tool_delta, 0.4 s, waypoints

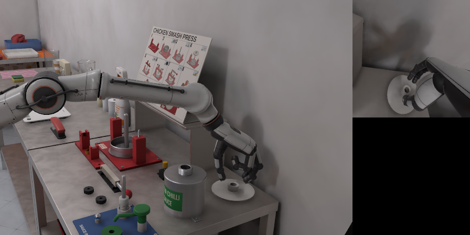R 200 556 1062, 0 100 0, 100 0 1, 52, tips 21 30 177, 34 103 178, 9 103 178, -14 57 94, -30 56 85. Base. Camera 615, 1 33 95, 100 -2 0

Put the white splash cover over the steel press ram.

R497497523500500500501t500500500r500500500l500500500
